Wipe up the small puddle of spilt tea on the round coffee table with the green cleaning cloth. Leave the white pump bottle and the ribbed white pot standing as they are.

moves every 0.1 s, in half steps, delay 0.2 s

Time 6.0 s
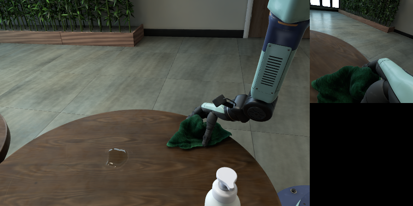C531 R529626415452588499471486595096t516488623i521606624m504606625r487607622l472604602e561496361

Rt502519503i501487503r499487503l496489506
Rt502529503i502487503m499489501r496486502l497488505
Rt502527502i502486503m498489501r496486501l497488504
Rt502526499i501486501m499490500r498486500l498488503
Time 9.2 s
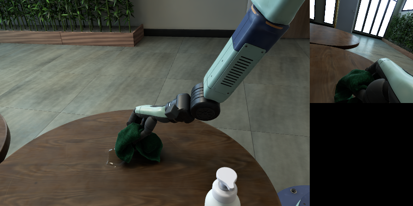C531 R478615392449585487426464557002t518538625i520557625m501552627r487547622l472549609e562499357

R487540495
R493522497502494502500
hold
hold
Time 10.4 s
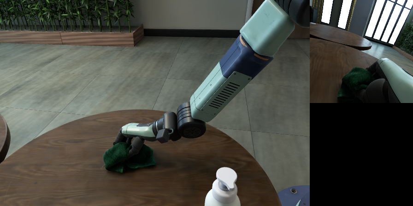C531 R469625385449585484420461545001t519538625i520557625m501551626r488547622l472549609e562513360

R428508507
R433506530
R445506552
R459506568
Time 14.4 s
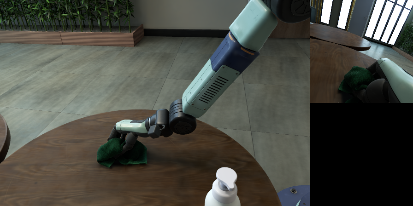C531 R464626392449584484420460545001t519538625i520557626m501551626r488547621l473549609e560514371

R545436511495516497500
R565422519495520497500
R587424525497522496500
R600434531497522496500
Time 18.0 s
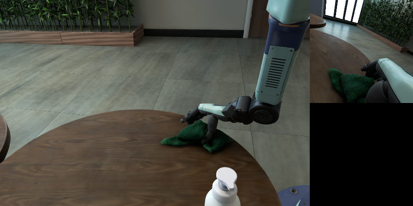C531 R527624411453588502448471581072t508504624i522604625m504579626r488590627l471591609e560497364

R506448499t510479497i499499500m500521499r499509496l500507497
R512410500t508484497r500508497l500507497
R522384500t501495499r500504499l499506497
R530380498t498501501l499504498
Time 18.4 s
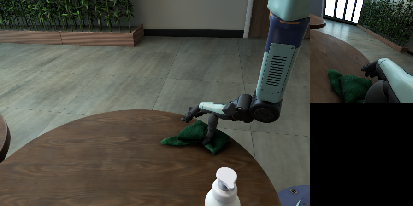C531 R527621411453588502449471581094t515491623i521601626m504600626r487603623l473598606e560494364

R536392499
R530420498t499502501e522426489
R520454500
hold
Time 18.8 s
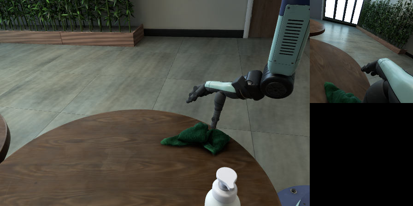C531 R531602411453588502448471580096t515486623i521602625m504606625r487607622l472604602e563476363

hold
R500500500
hold
hold
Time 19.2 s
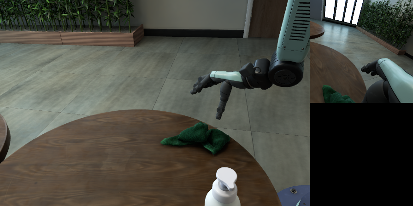C531 R534596411453588502448471581096t515488623i521602625m504606625r487607622l472604602e565470362

hold
hold
hold
hold
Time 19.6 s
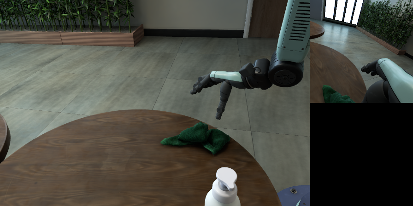C531 R534596411453588502448471580096t515488623i521602625m504606625r487607622l472604602e565470362

hold
hold
hold
hold
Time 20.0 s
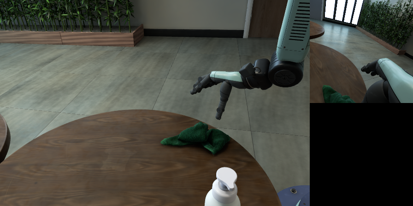C531 R534597411453588502448471580096t515488623i521602625m504606625r487607622l472604602e565470362

hold
hold
hold
hold
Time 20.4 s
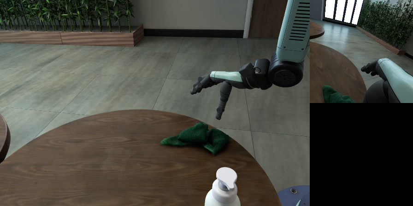C531 R534597411453588502448471580096t515488623i521602625m504606625r487607622l472604602e565470362

hold
hold
hold
hold
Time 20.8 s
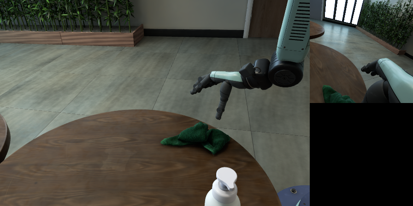C531 R534597411453588502448471580096t515488623i521602625m504606625r487607622l472604602e565470362

done
